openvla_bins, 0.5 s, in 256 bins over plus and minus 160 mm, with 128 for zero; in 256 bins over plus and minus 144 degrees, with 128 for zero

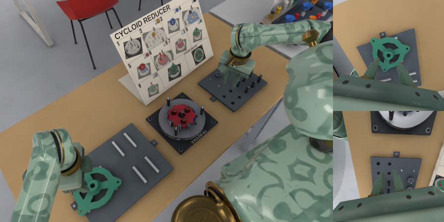R 240 -107 853, 2 55 83, -84 -45 32, 23. L -233 192 644, 1 55 83, -20 -82 54, 50. Base. Camera 754, -2 -56 -83

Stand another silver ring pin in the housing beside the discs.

170 102 164 128 135 139 53 128 128 128 128 128 128 116 128 128 128
